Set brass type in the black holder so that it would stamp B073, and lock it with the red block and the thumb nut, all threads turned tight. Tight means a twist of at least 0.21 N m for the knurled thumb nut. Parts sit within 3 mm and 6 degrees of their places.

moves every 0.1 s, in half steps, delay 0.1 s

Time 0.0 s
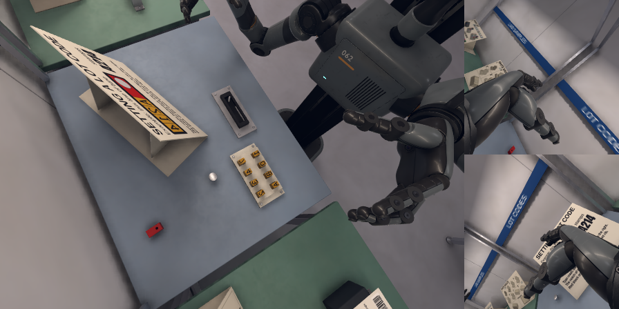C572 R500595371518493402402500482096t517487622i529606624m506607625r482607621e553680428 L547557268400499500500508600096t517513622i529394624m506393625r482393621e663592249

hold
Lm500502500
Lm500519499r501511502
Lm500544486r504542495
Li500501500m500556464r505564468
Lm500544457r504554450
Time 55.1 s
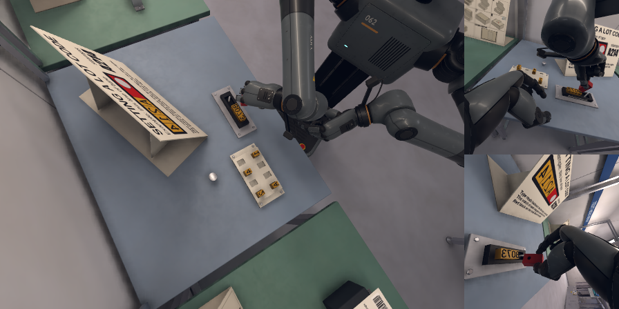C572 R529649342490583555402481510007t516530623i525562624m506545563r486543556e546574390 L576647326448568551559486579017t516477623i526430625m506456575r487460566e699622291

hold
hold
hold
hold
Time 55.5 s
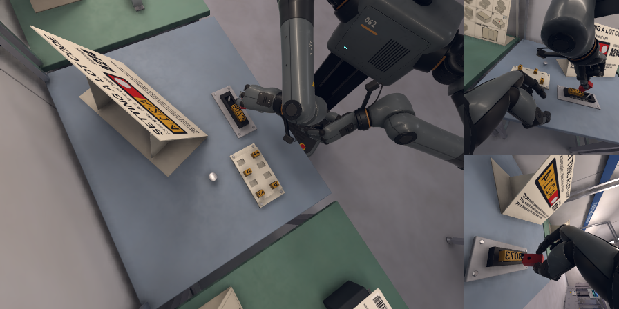C572 R529650341490583555402481510007t516530623i525562624m506545563r486543556e546574389 L576647324448568552559485579017t516477623i526430625m506456575r487460566e700622291

hold
hold
hold
L500498503
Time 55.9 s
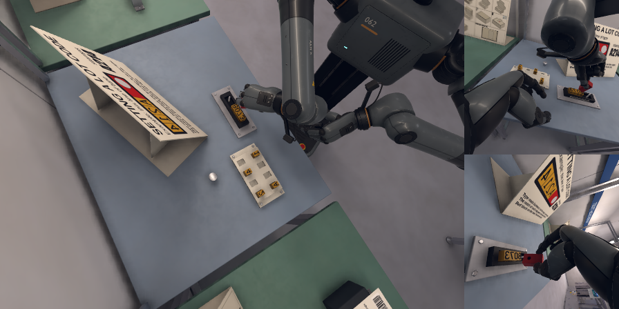C572 R529650341490583556402481510007t516530623i525562624m506545563r486543556e545574389 L575647324448568552559485579017t516477623i526430625m506456575r487460566e699622291

R493500503
R479502505504498501500 L500500500
R457506511509498501500
R431510517514496500500
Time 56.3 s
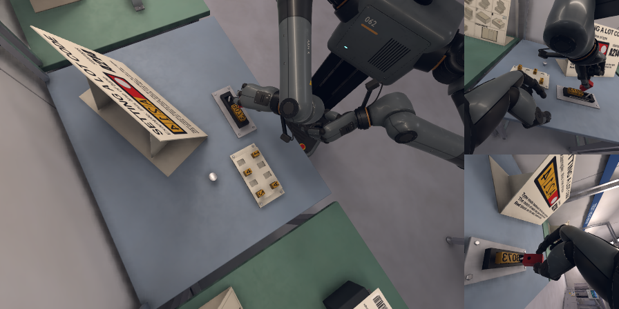C572 R524650342489581558402481508007t516530623i525562624m506545563r486543556e545575390 L576647324448568552559485579017t516477623i526430625m506456575r487460566e699622290

R413512521519494501500
R404512524520494502500
R406514524519494504500
R416518521518494503500
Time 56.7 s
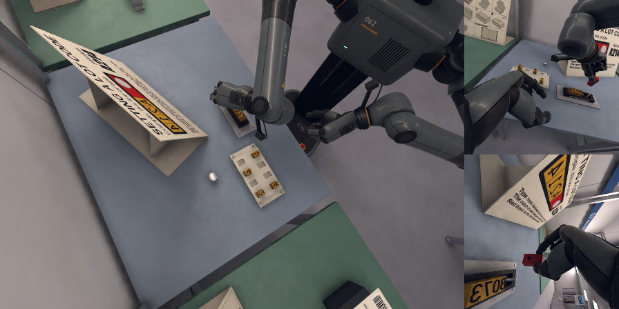C572 R507653346486573567402479502007t516530623i525562624m506545563r486543556e542578391 L575647324448568552559485579017t516477623i526430625m506456575r487460566e699622290

R435524515513496502500
R461532509509498501500
R483536503
R496532502
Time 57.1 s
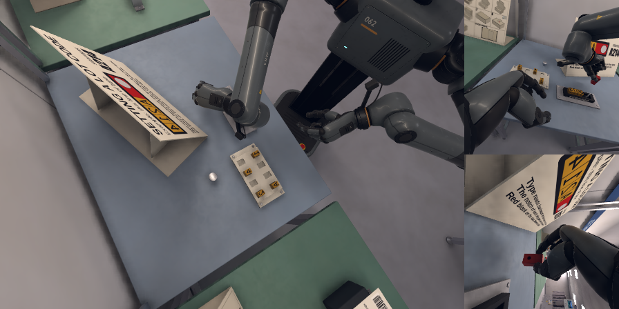C572 R495660350484566573402478498007t516530623i525562624m506545563r486543556e540584388 L575647324448568552559485579017t516477623i526430625m506456575r487460566e699622290

R500524500499498502500
hold
hold
R502500501
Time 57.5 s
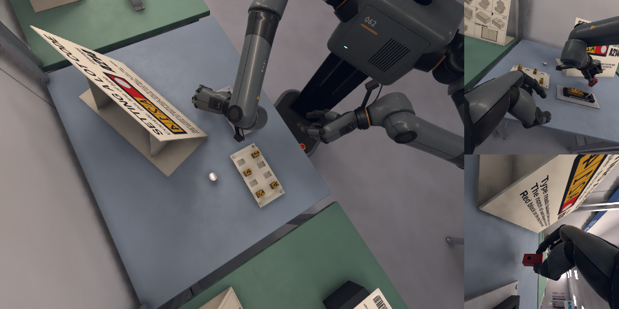C572 R494663350483566573403478498007t516530623i525562624m506545563r486543556e540586388 L575647324448568552559485579017t516477623i526430625m506456575r487460566e699622290

hold
R500500500
R500502500
R500504500501500498500
R500506500
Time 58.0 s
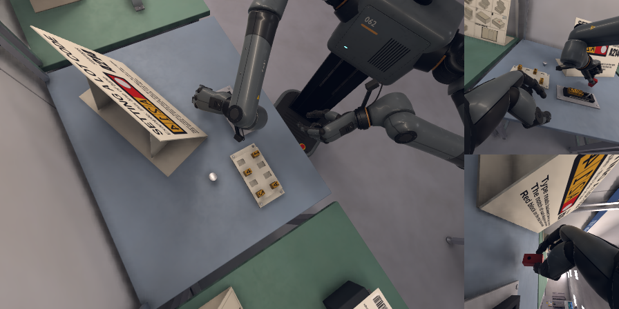C572 R495663350483566573403478498007t516530623i525562624m506545563r486543556e540586388 L575647324448568552559485579017t516477623i526430625m506456575r487460566e699622291

R500508500501500498500
R500510500500500497500
R500510500500500497500
R500510500501500498500
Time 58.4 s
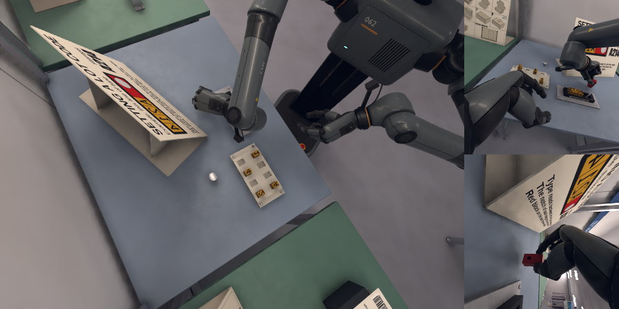C572 R495665350484566573402479498007t516530623i525562624m506545563r486543556e540587387 L575647324448568552559485579017t516477623i526430625m506456575r487460566e699622291

R500510500501500498500
R500510500501500498500
R500510500
R500510500
